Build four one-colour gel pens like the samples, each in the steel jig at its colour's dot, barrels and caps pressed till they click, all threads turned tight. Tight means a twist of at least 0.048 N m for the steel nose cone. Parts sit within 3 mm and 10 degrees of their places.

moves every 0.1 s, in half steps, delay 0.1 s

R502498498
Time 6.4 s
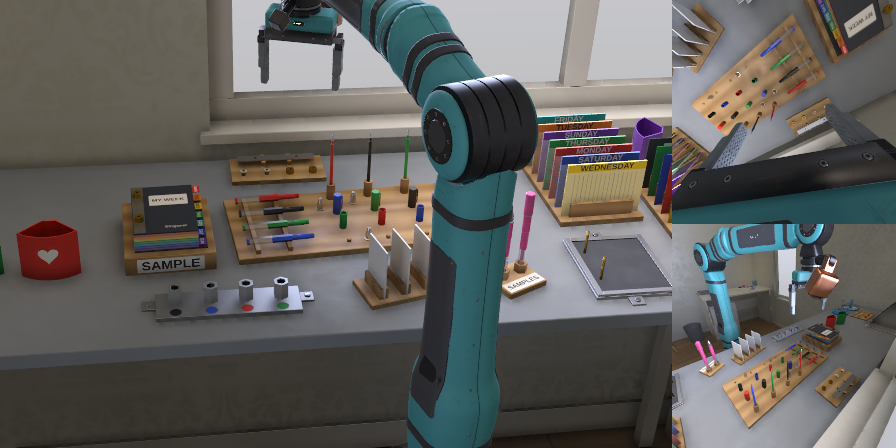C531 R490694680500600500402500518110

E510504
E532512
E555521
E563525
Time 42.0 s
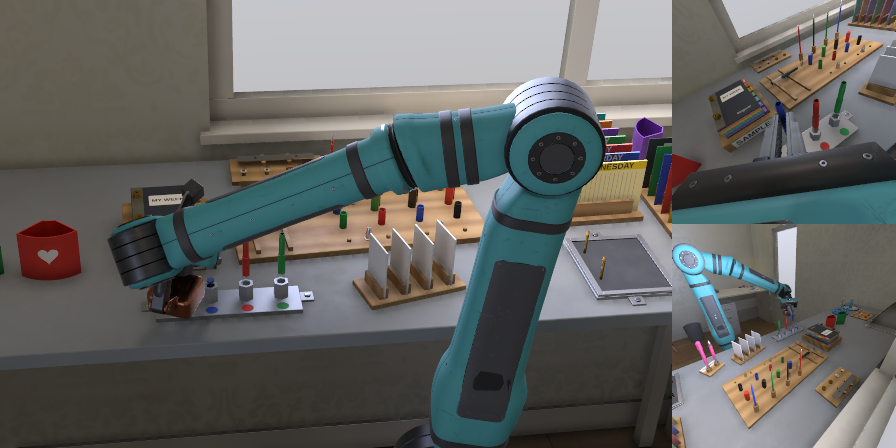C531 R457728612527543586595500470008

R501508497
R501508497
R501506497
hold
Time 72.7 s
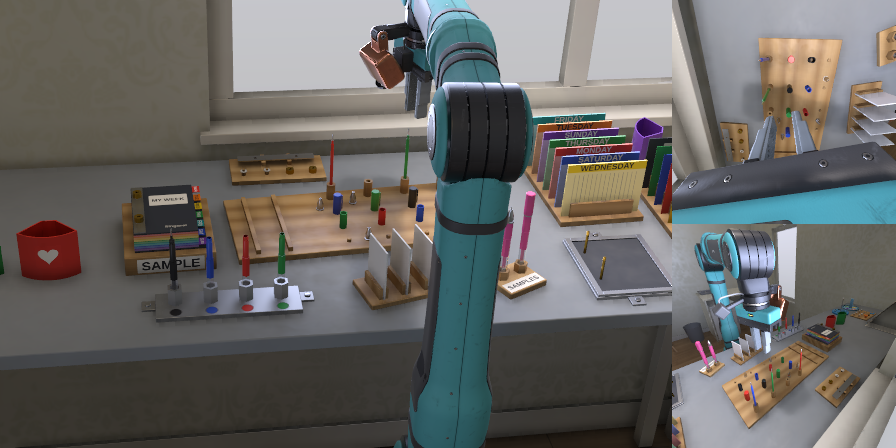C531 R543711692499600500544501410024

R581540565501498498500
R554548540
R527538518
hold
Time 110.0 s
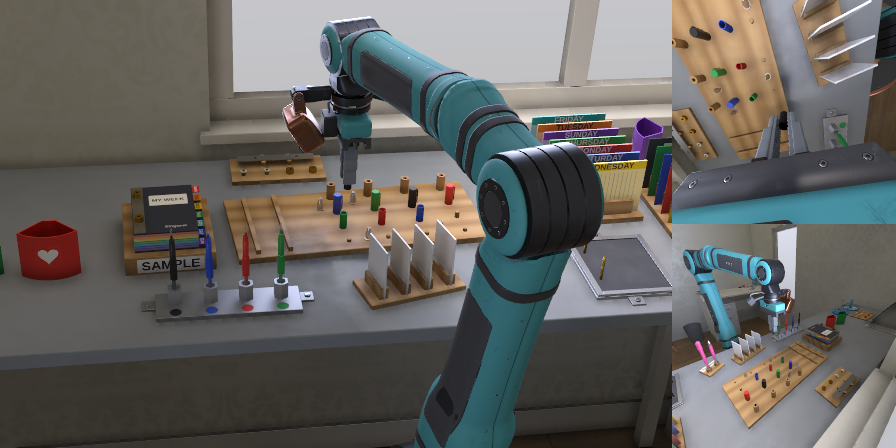C531 R508722647501600501518500402012

R381470429498502502500
R379470429
R379472428500502502500
R379474428
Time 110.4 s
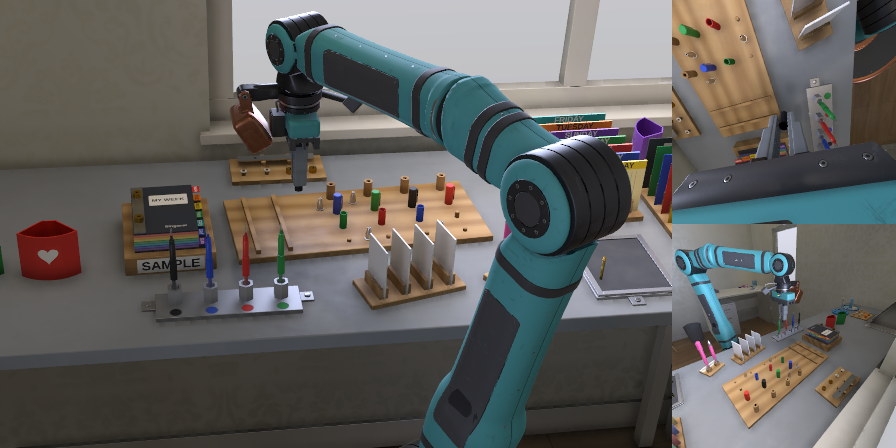C531 R488716636501600500517500401012

R378476428498502502500
R378478428498502502500
R376482428
R376484427500502500500
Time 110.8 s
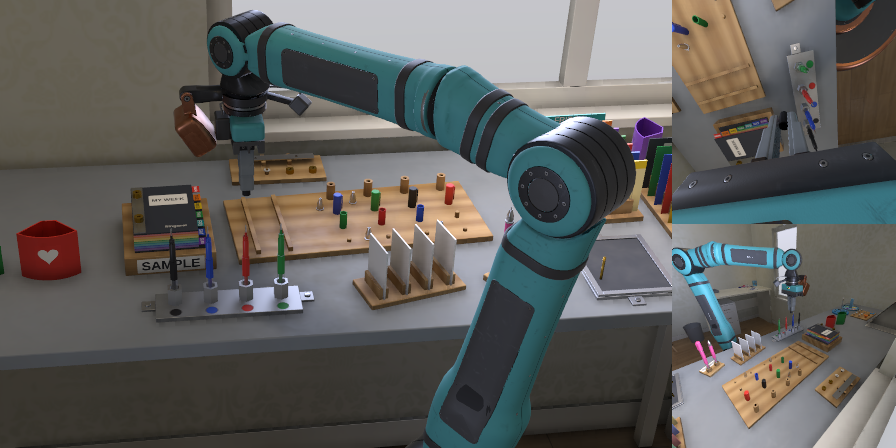C531 R468713624501600500516500401012

R378492427
R384502431498502500500
R411522448498502502500
R443538465
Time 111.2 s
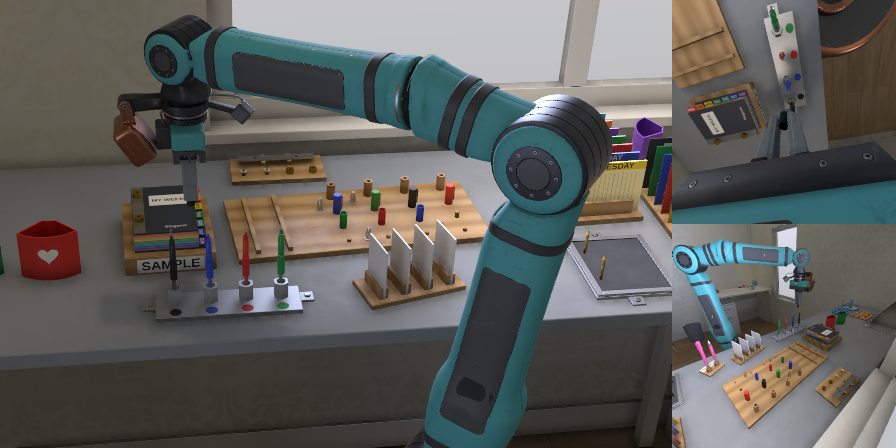C531 R448711613502600500515500401012

R472536482
hold
hold
hold
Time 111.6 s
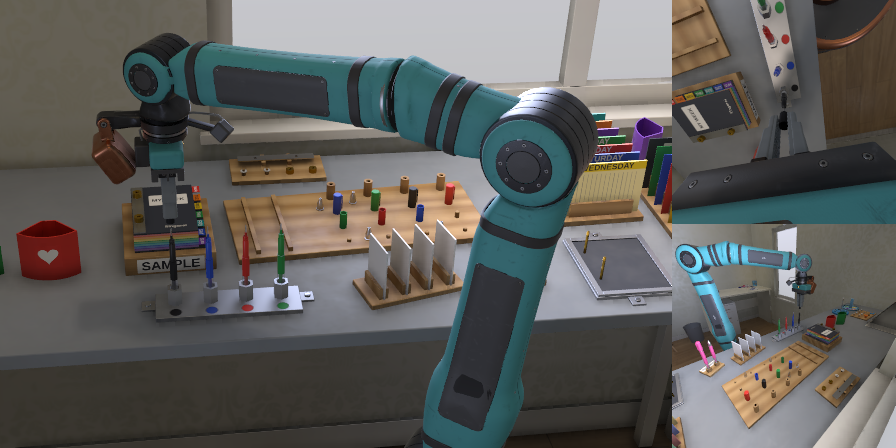C531 R443717610501600499515499401012

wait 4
R502498498
hold
hold
R502508498
R504518499
R504528499
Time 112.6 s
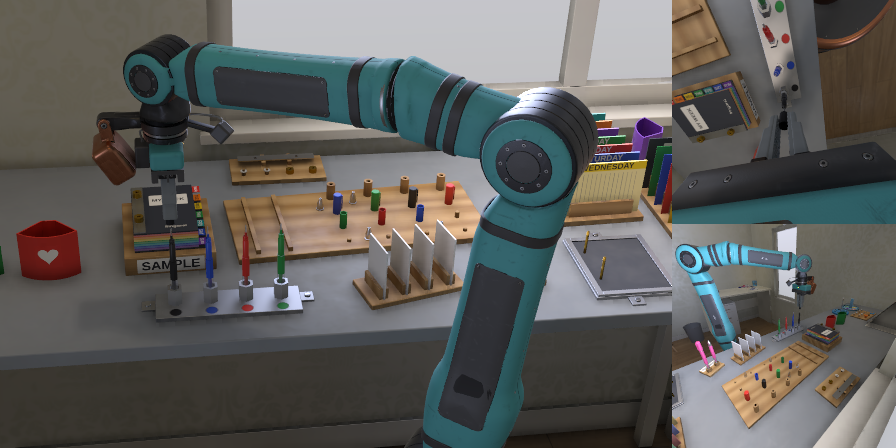C531 R443718610501600499515499401012

R503532496
R503526496
R500520498
R502512498
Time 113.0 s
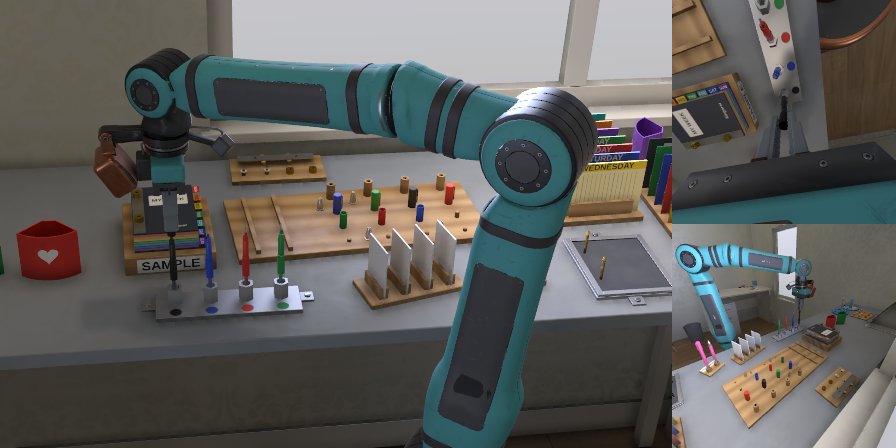C531 R443723610501600499515499401012

R502510498
R502508498
R500508498
hold
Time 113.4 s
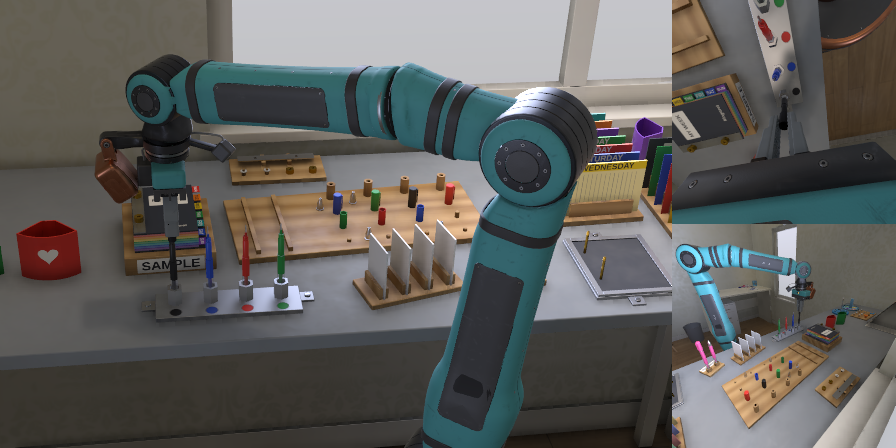C531 R443725610501600499515499401012

hold
hold
R503498496
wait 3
R502518498
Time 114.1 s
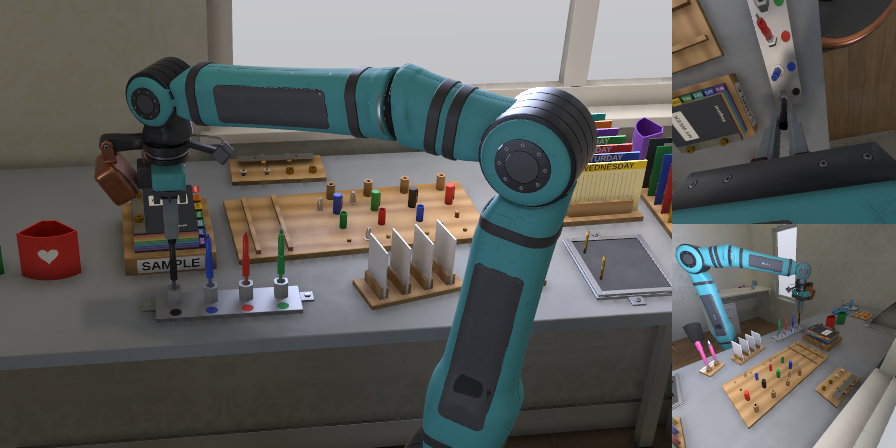C531 R443726610501600499515499401012

R502536498
R502544498
R500538498
R500524498
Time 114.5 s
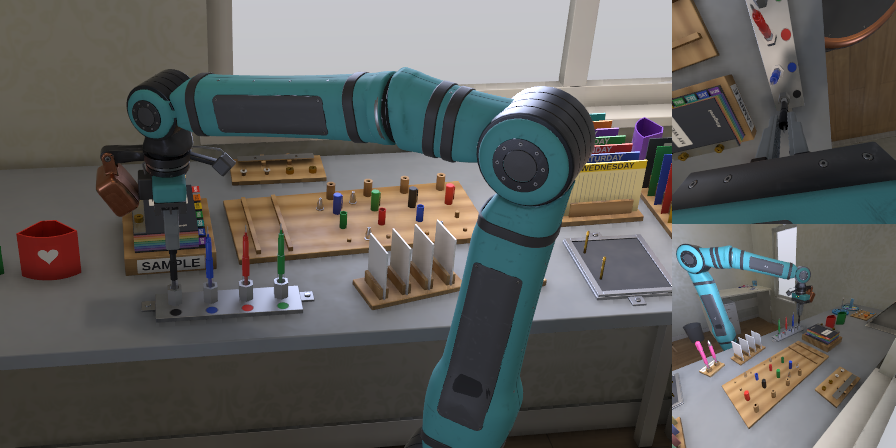C531 R443731610501600499515499401012

R500514498
R502506498
hold
hold
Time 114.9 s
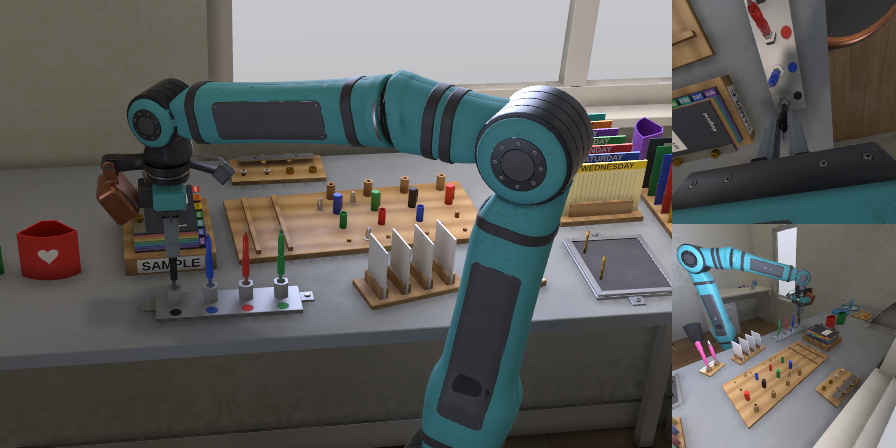C531 R443734610501600499515499401012

R502498498500500500511
hold
hold
R501498496
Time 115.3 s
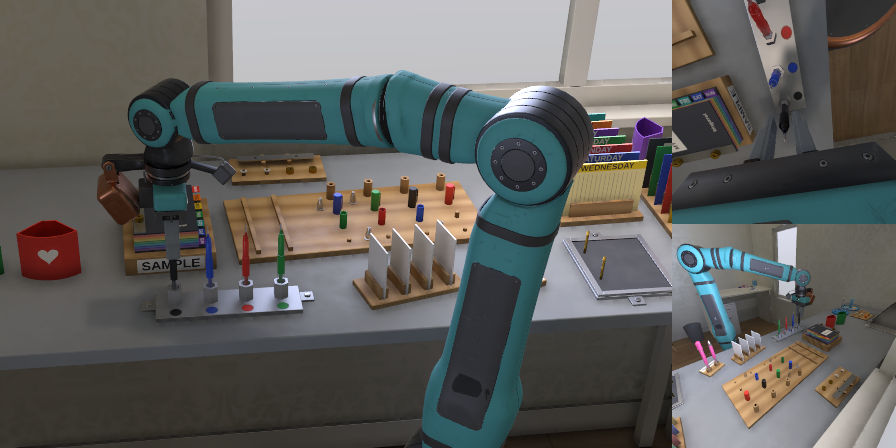C531 R443734610501600499515499401023

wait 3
R502472498
R504446501500502500500
R519418509502506500500
R538410520500510500503
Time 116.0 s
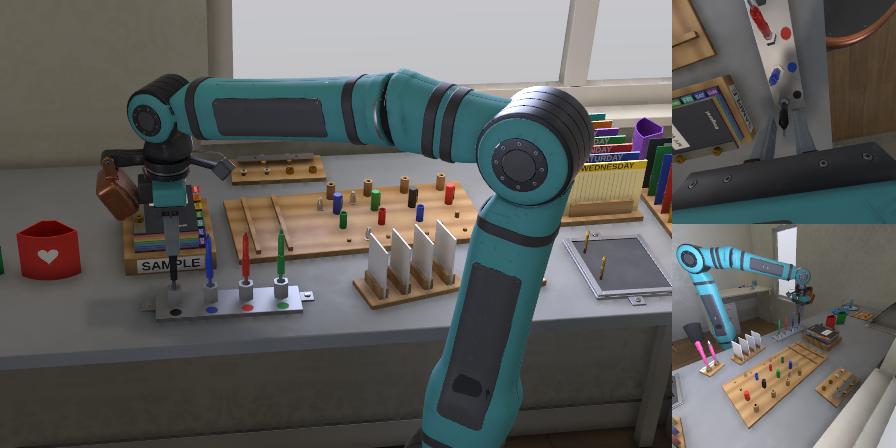C531 R443731610501600499514499401023

R567424539500516500500
R592450555500518500500
R610476567502522500500
R618492570502522500500
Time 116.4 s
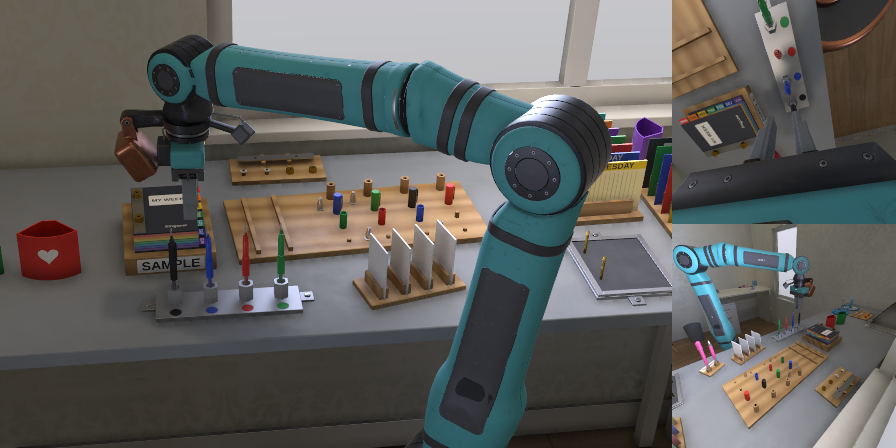C531 R452718616500600499507499400023

R620502570502522500500
R618508572502522498500
R618514573502522498500
R619516573502522498500
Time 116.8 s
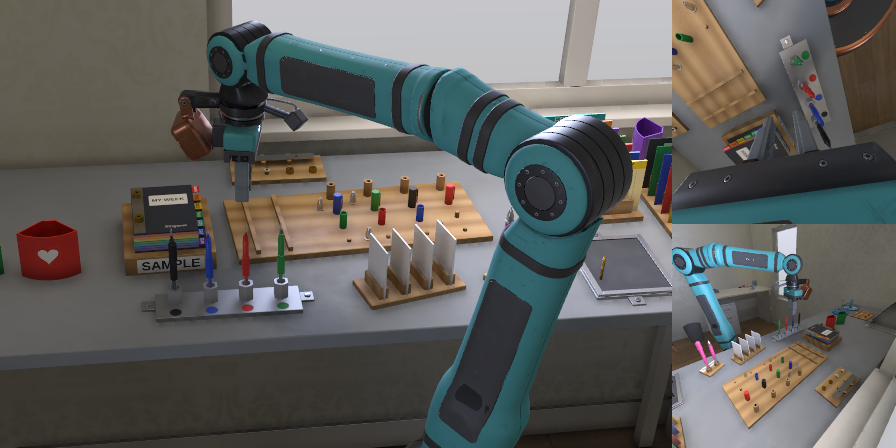C531 R472718628499600499494499400026

R619518573502522498500
R618522572502522498500
R617526572502524498500
R616528571502524500500
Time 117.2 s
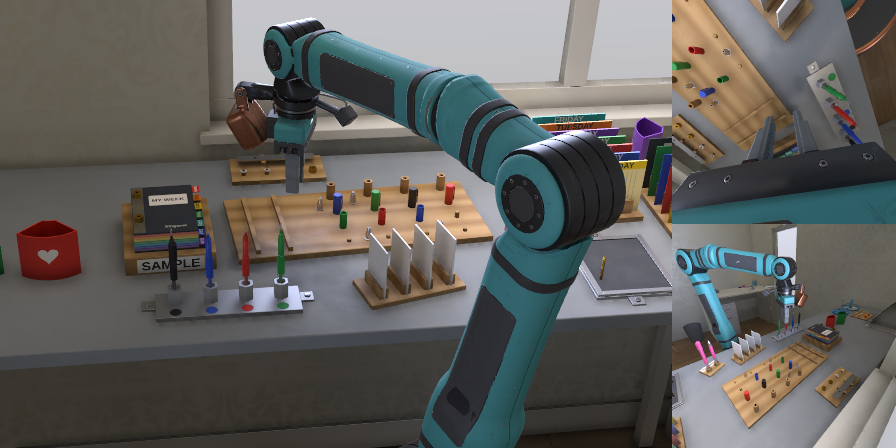C531 R491721640500600499481499402026

R617528572502522500500
R617530572502522499500
R616534571501522498500
R615538571501522497500
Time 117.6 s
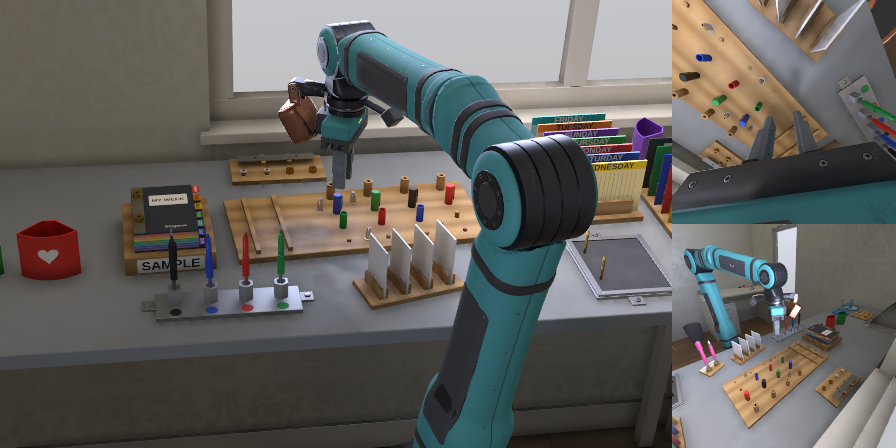C531 R511725653499600500468499405026

R614542570501522497500
R613544570501522497500
R610552569501522497500
R602558563501522497500
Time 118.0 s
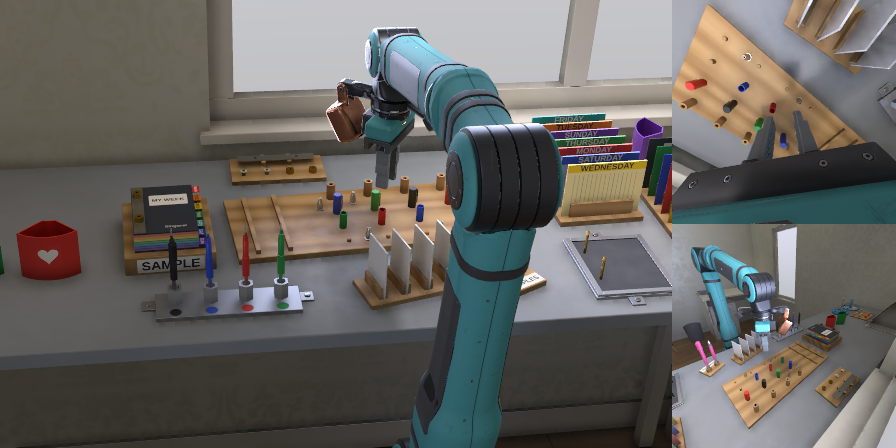C531 R530732665499600500456499410026

R576564546502518499500
R548562528502512499500
R523546511
R509524504
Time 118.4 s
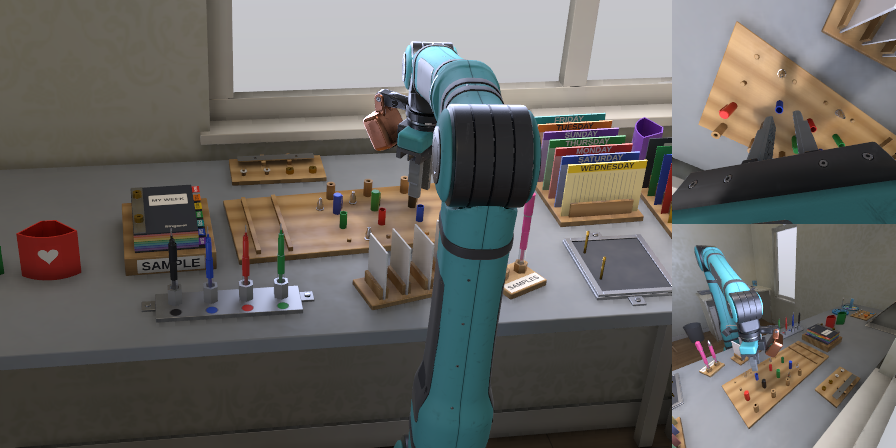C531 R544742674499600500446499416026

hold
hold
hold
hold
R499514498
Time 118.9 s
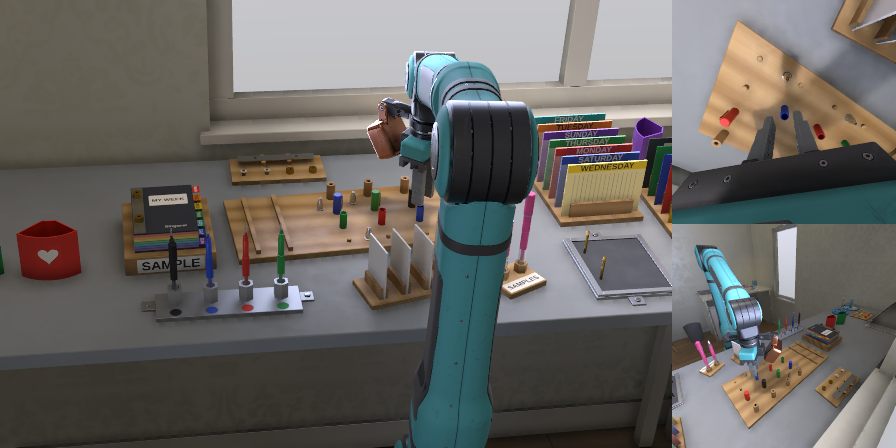C531 R545746674500600500446500416026

R497528499
R497534499
R499530498
R501520497
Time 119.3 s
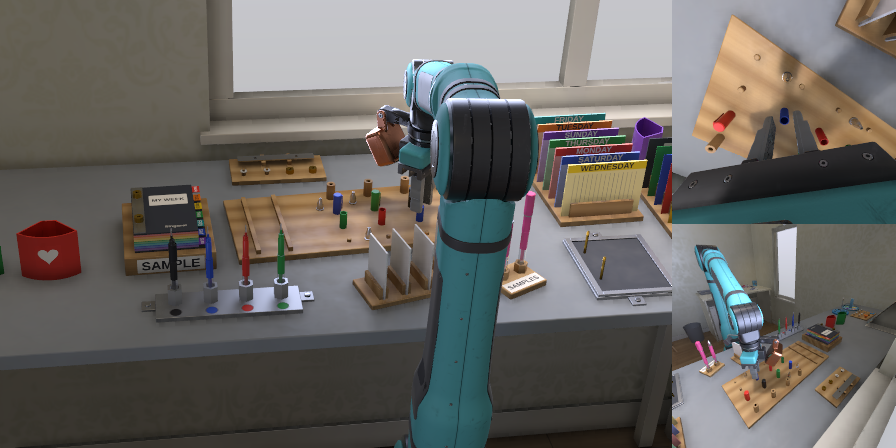C531 R544750674500600500446500416026

R501512497
hold
hold
hold
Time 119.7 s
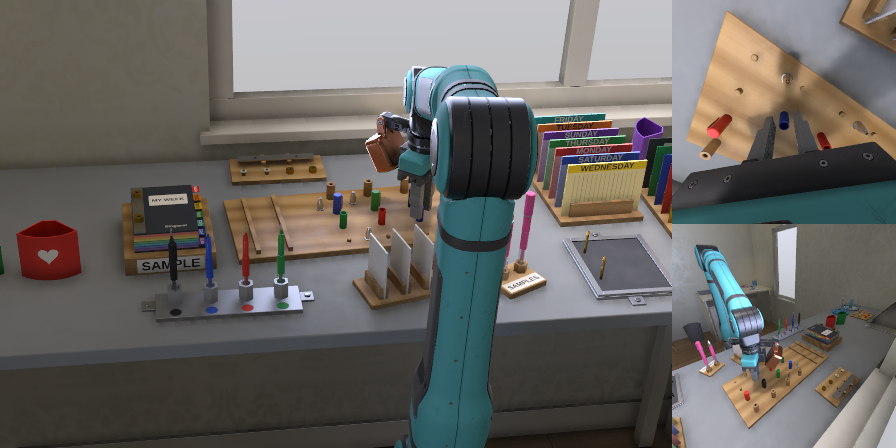C531 R544752674500600500446500416026

R499498498500500500474
hold
hold
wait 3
R501474497
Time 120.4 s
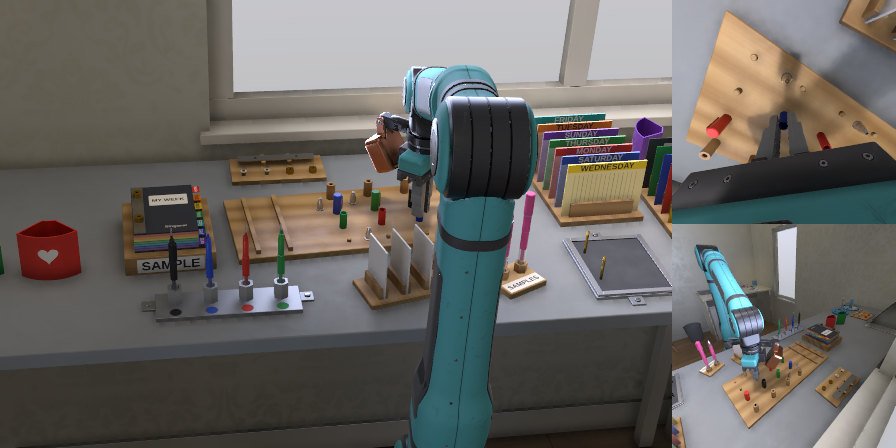C531 R544752674500600500446500416012

R497448495
R479422482
R457414466500502500500
R431416449
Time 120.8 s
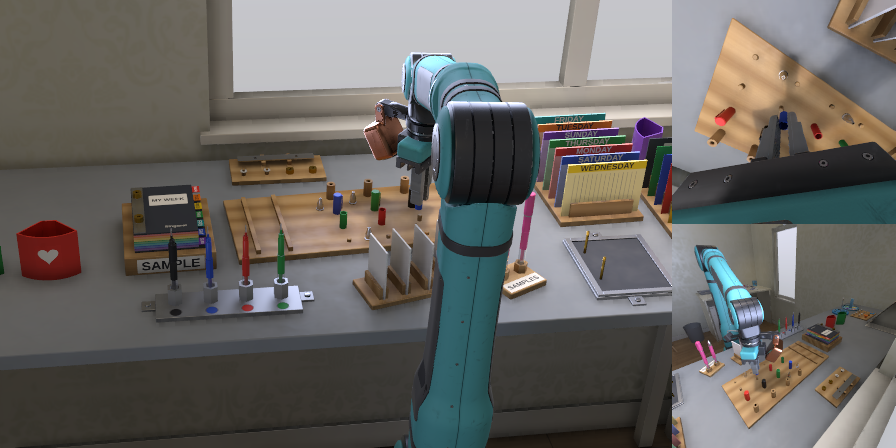C531 R543744673500600500446500416012

R414426437500502500500
R403436429500502500500
R399444427
R397448424498502501500
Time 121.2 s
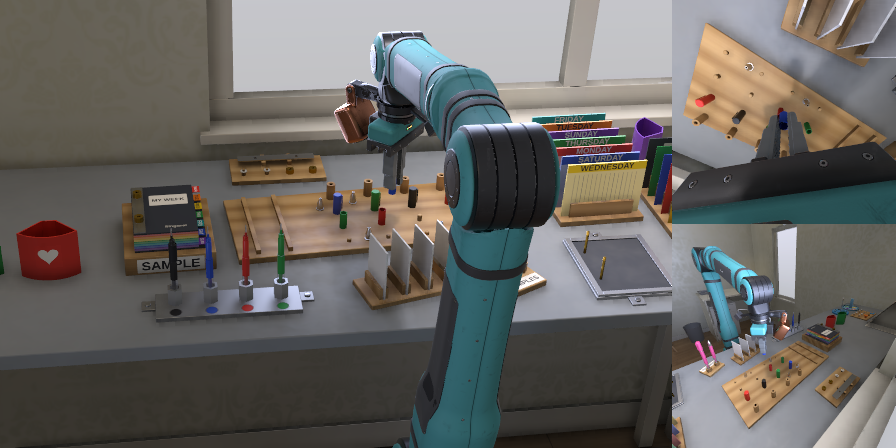C531 R528732663501600501445501417012

R396452423498502501500
R396454423498504501500
R394456422
R395458421
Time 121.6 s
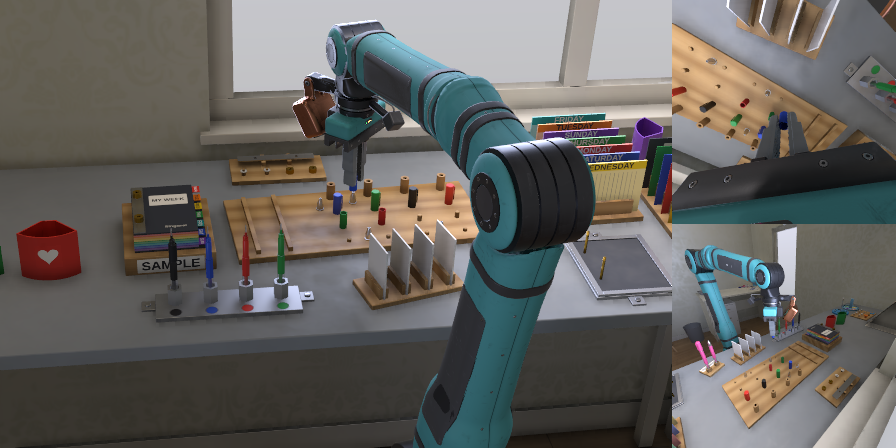C531 R511724650501600500443501418012

R394460420498502501500
R394462421
R392464422498502501500
R390466421
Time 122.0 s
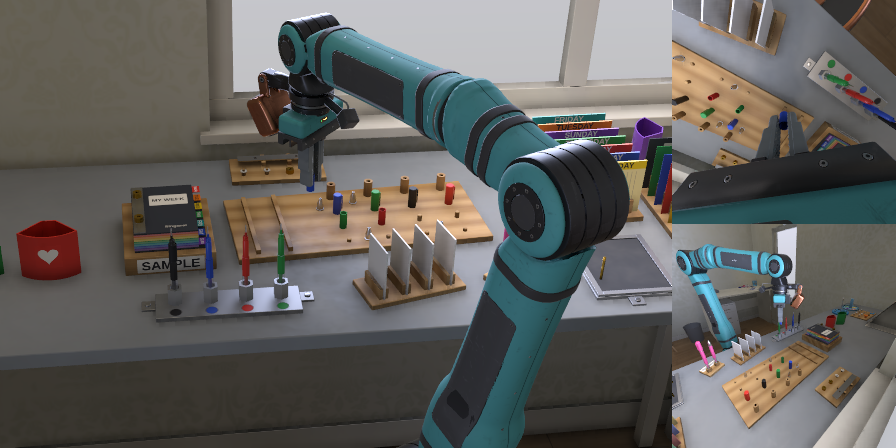C531 R493717638501600500442501418012

R389470419498502501500
R389472420
R390478419498504501500
R390486419
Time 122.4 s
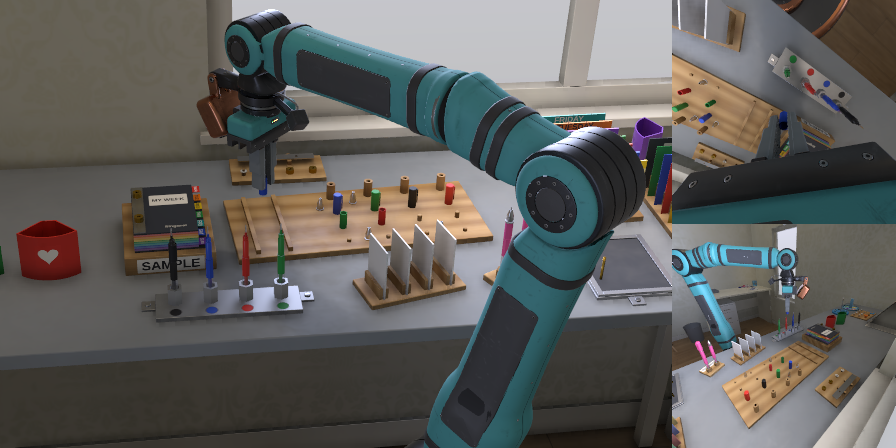C531 R475712624501600500442501419012

R395498423
R419520440
R449538461
R476534481
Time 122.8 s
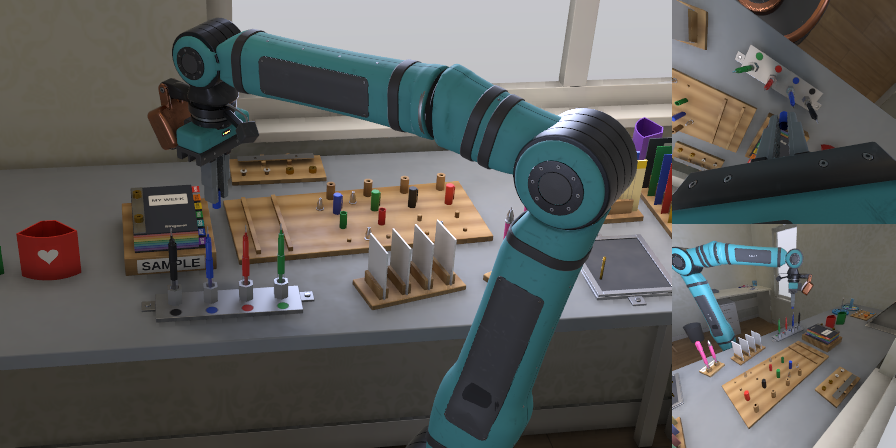C531 R459713613501600500441501420012

R491520492
R498506497
hold
hold
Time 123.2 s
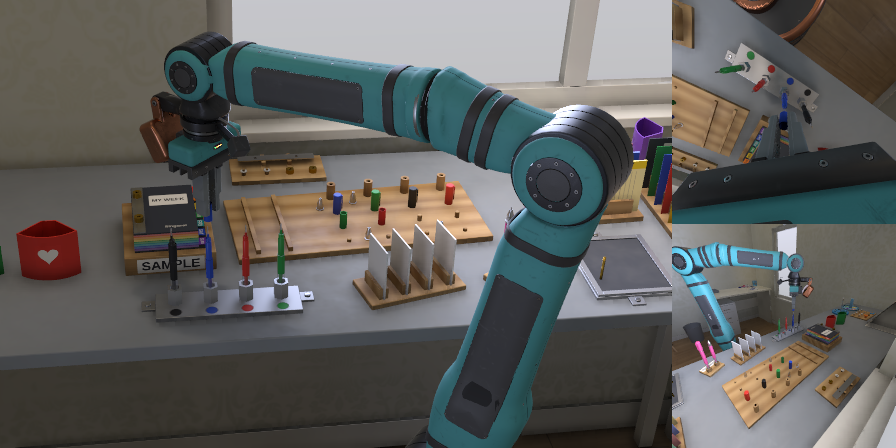C531 R457717612501600499441500420012

hold
R500508497502502499500
R499520496
R499530496
R500534497
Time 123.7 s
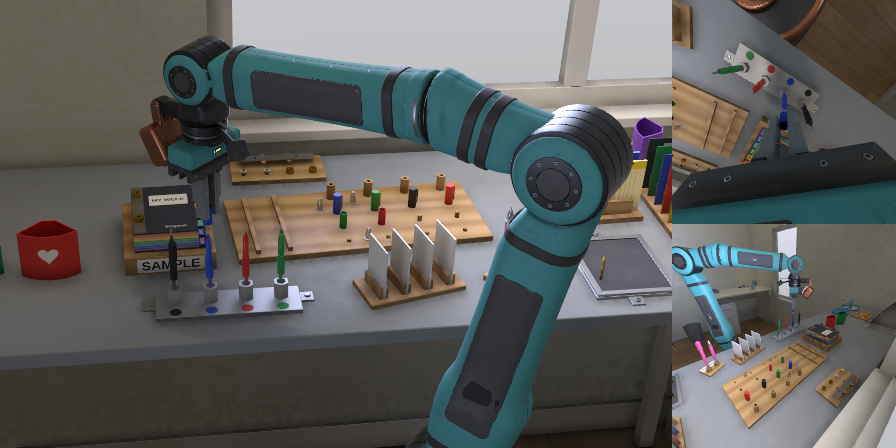C531 R457719612501600500440501420012

R500528497
R500520497
R500512497
R502510499
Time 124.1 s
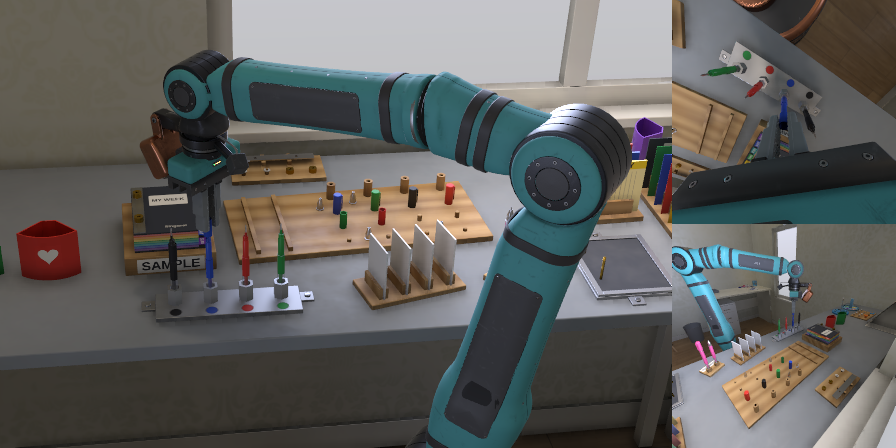C531 R457724611502600500440501420012

R502508499
R502508499
hold
R500502497
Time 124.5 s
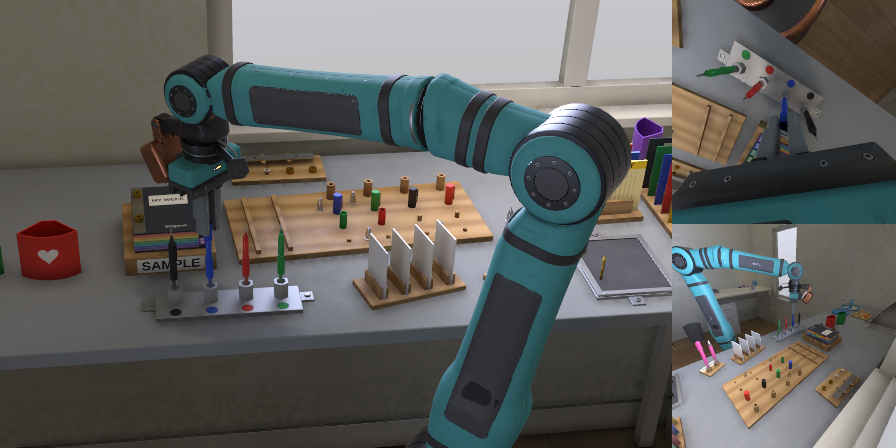C531 R457725612501600500440501420012

hold
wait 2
R500518497
R502536499
R502544499
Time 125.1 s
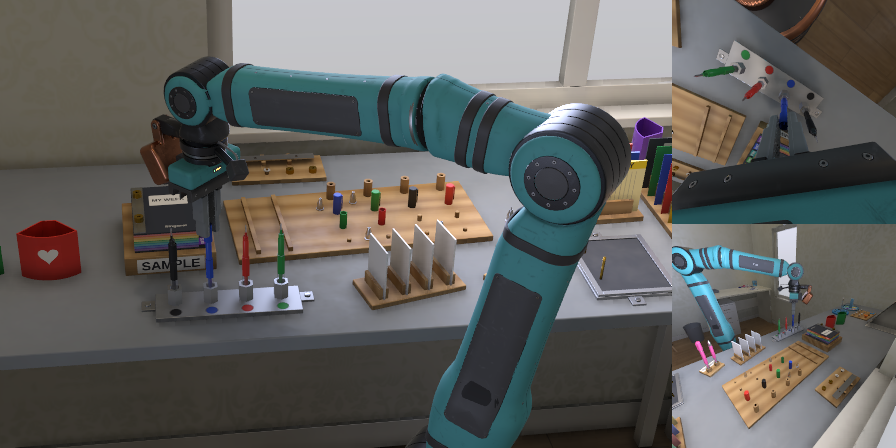C531 R457726612501600500440501420012

R502536499
R500524497
R500514497
hold
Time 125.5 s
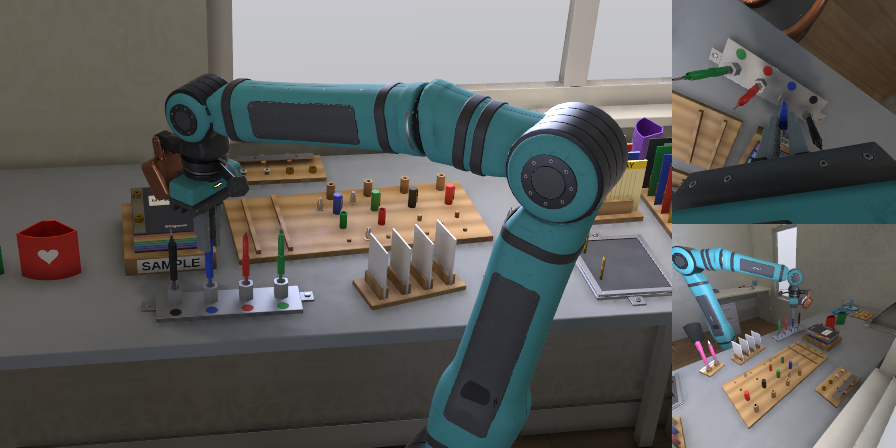C531 R457733612501600500440501420012

hold
hold
R502500499500500500511
hold
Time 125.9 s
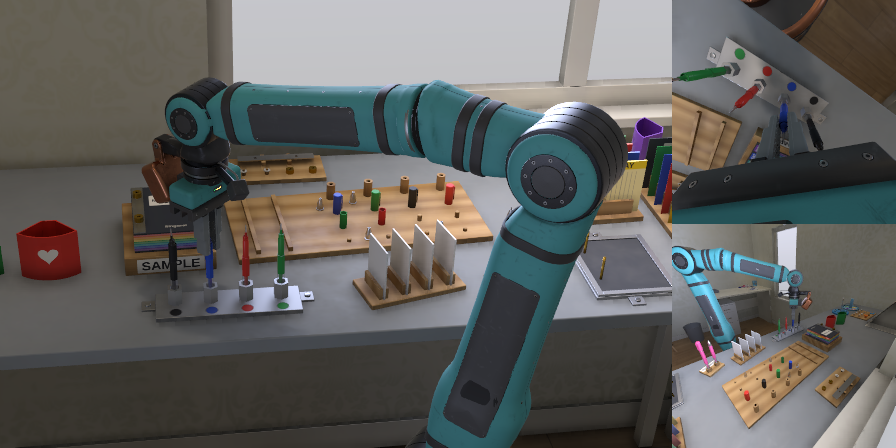C531 R457734612501600500440501420012

hold
R500498497
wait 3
R500474497
R502448499
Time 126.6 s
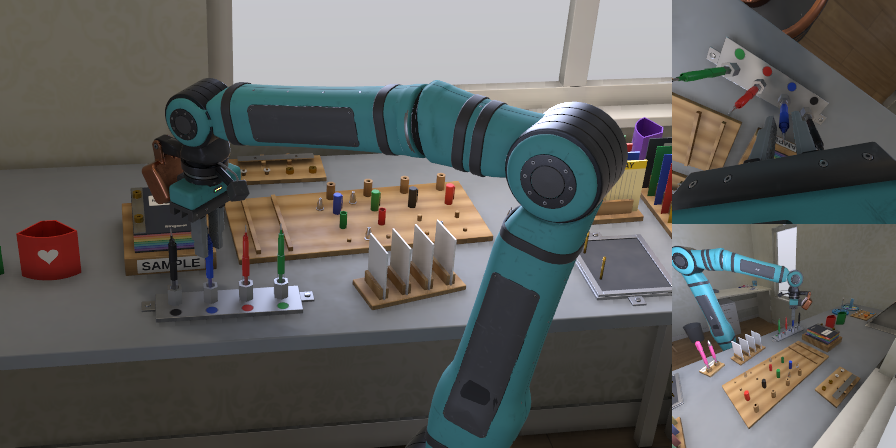C531 R457734612501600500440501420023

R513418508500498500500
R528406521500498500503
R555422544
R579448563500498500500
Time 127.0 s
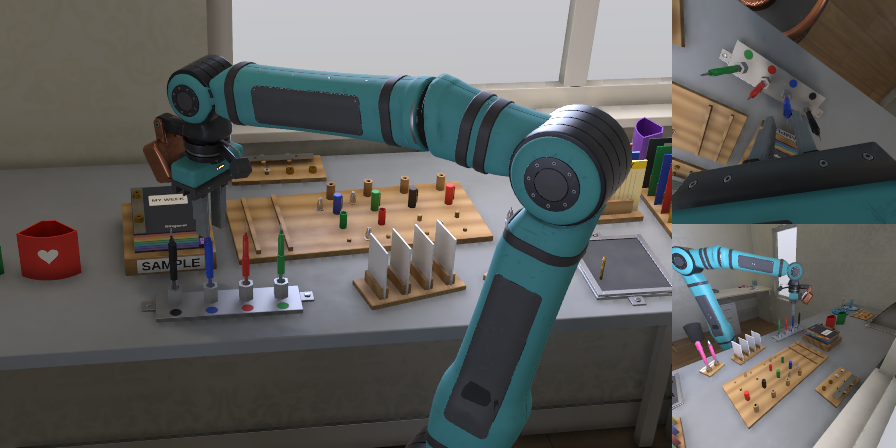C531 R458723613501600500440501420026

R596480576
R602496581502498499500
R604510585502496499500
R604516585
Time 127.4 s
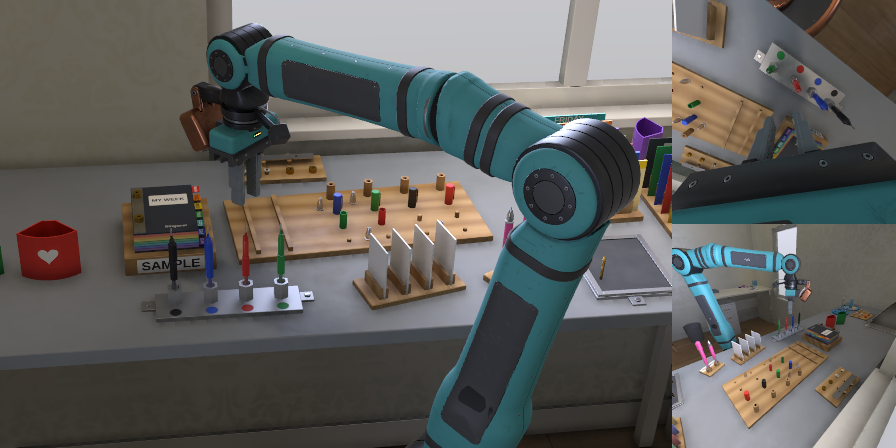C531 R470717623501600499441500419026

R605522584
R604528583502498499500
R602532582503498500500
R602536582503496500500
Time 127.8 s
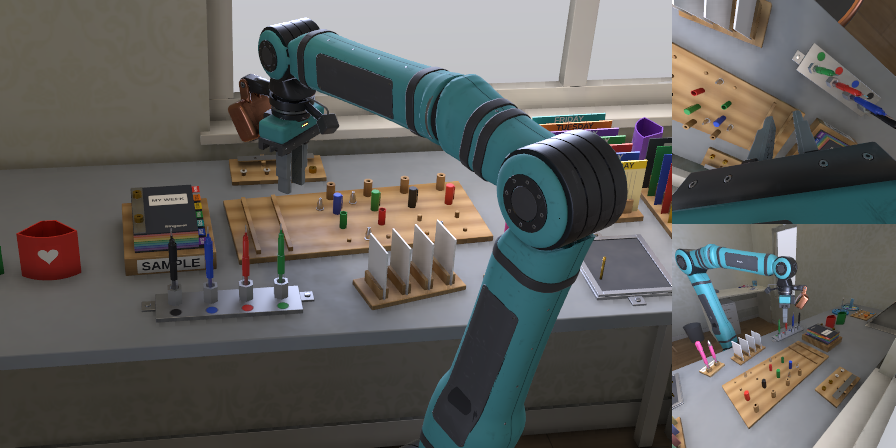C531 R490721639501600499442500418026

R602538583
R600542581
R599546580502498499500
R597552579
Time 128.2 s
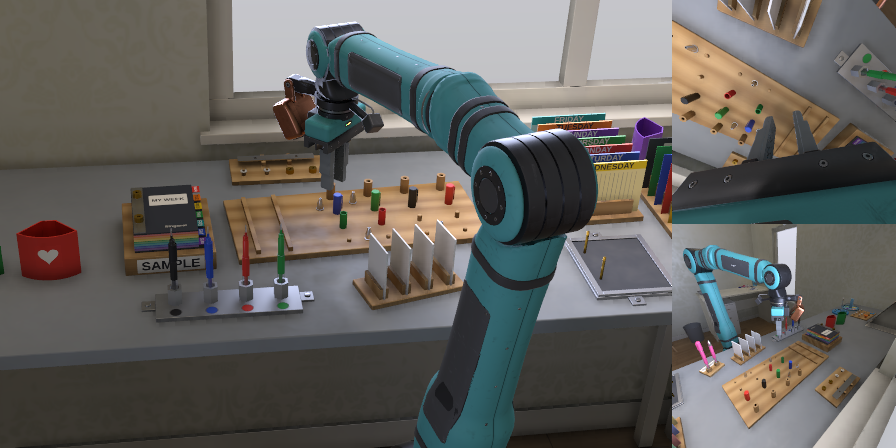C531 R507727653500600500444500417026

R593560577502496499500
R586568570
R562570550
R539566530
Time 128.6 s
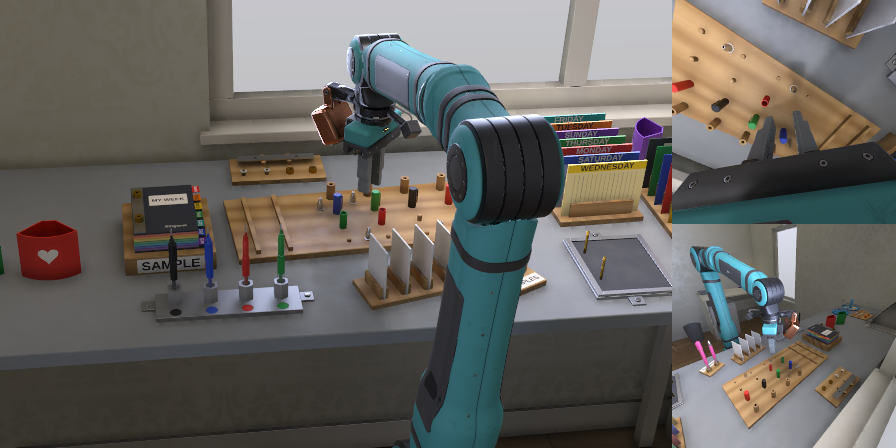C531 R522736667500600500445500416026

R517546511
hold
hold
hold
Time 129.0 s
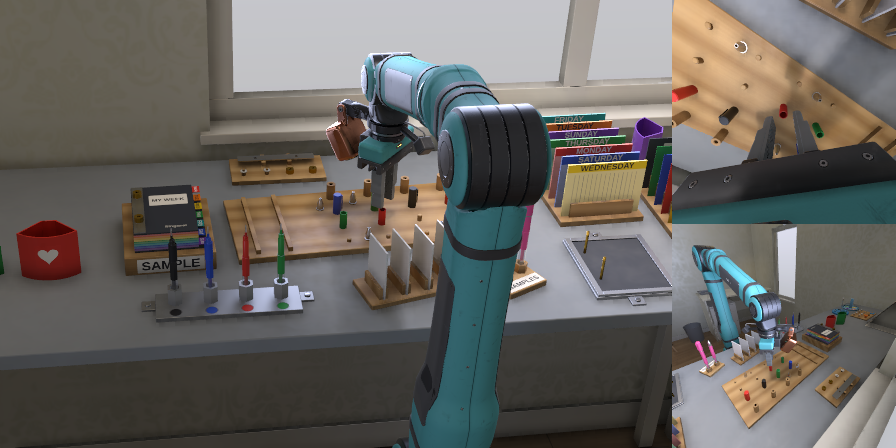C531 R527745671500600500445500416026

hold
R502516499
R502530499
R502536499
R502530499
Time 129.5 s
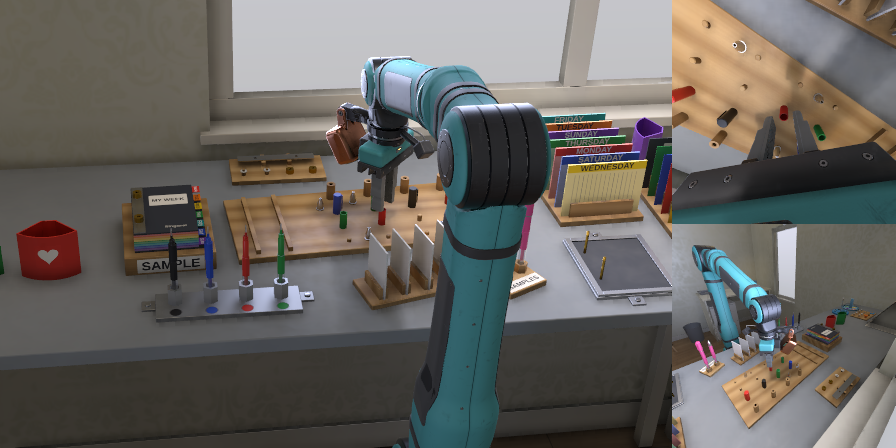C531 R527748671500600500445500416026

R502518499
R501510497
R501506497
hold
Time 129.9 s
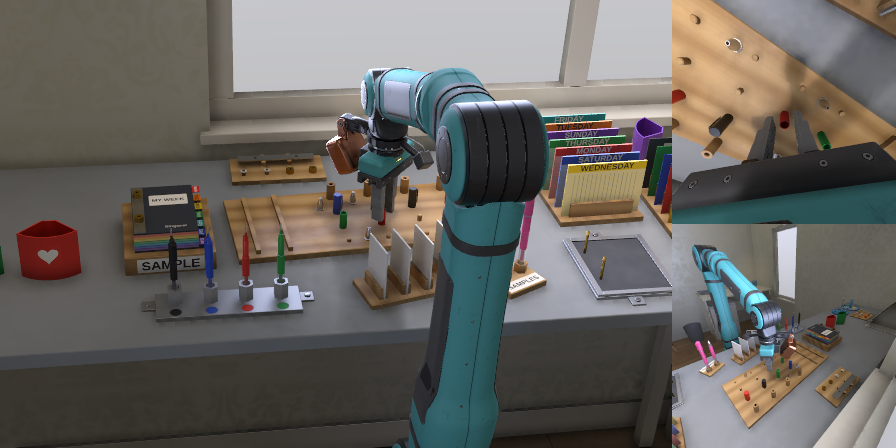C531 R527752671500600500445500416026

hold
hold
R500498500500500500474
hold
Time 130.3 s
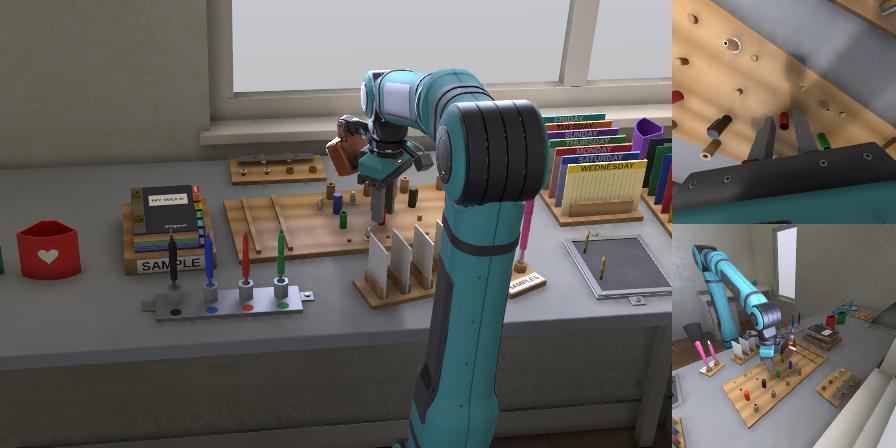C531 R527752671500600500445501416026

hold
hold
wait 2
R501474497
R498448494
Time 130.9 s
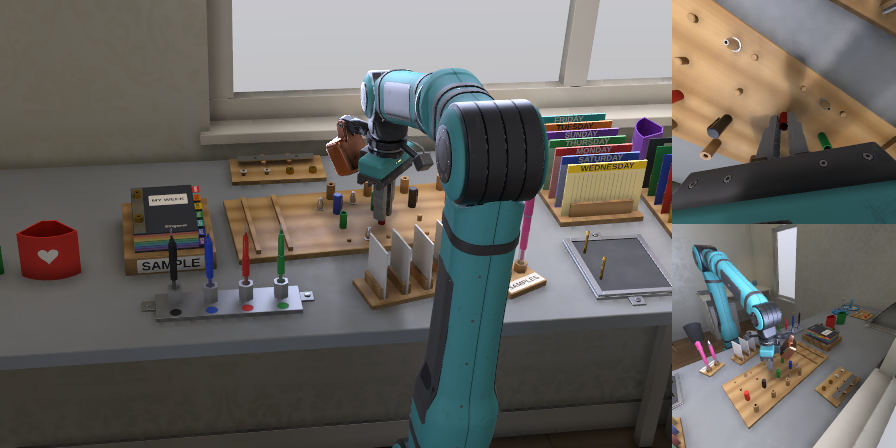C531 R527752671500600500445500416012

R485420481
R467408464
R448408446500502500500
R433416431
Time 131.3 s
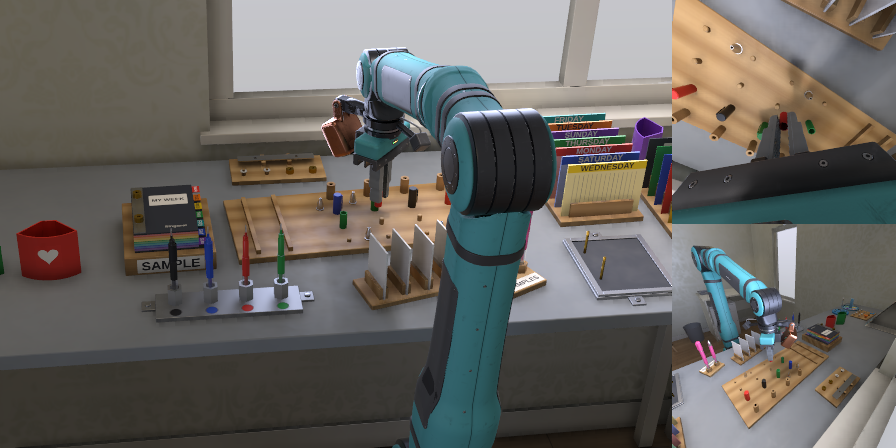C531 R524740667500600501445501416012

R426426420498502501500
R419434414498502501500
R418438413498504501500
R415442413
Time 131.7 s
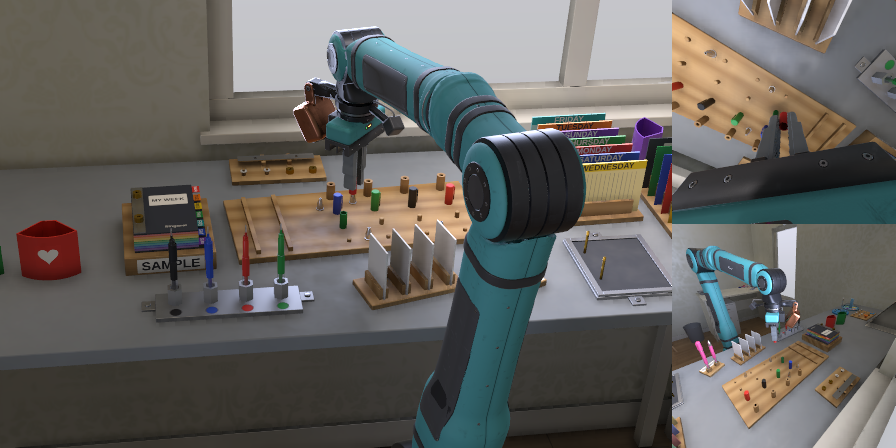C531 R512728654501600501444501417012

R415446410
R412448408498502501500
R412452408498504501500
R411456406
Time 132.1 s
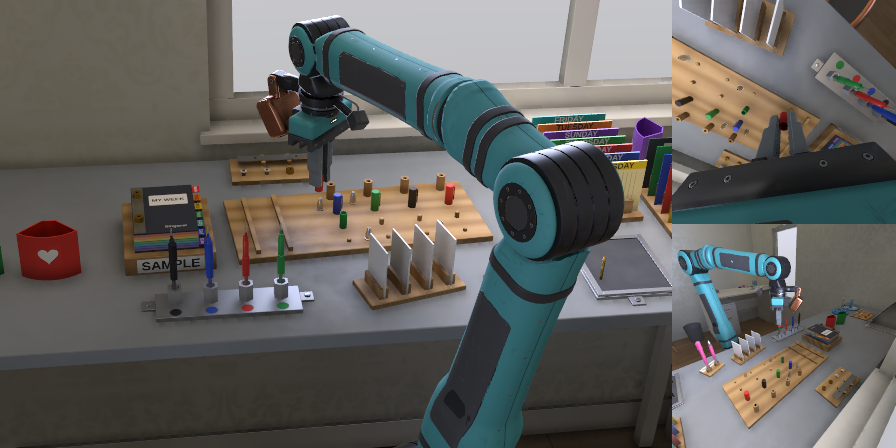C531 R499720642501600501443501418012

R410460407
R408466406500502503500
R410476405
R413490410498504501500
